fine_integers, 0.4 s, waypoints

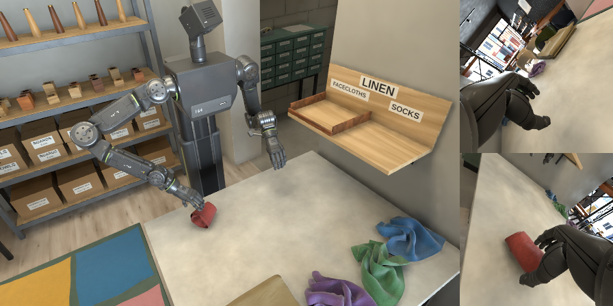R 332 -226 73, 7 9 -99, 64 76 11, 61, tips 12 3 105, 18 76 105, 3 76 105, -11 77 102, -23 78 91. L 402 134 171, 25 0 -97, -91 34 -24, 44, tips 12 -11 104, 18 -67 105, 4 -68 105, -11 -68 102, -23 -70 91. Base. Camera 1139 -428 907, -73 35 -58, 48 87 -8
33226,-22595,7311,10668,29105,1650,6107,1222,260,10476,1787,7636,10542,349,7618,10541,-1074,7682,10224,-2324,7755,9081,40239,13363,17139,-16837,23891,-2143,4364,1232,-1128,10434,1779,-6742,10503,362,-6763,10495,-1063,-6804,10228,-2322,-6954,9127,0,0,0

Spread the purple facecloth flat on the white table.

33199,-22606,7633,10684,29152,1613,6149,1225,233,10475,1784,7657,10540,352,7559,10543,-1070,7702,10223,-2327,7778,9101,40225,13384,17143,-16835,23891,-2138,4394,1241,-1106,10434,1777,-6758,10504,365,-6773,10495,-1061,-6819,10230,-2319,-6968,9125,7,-2,-1
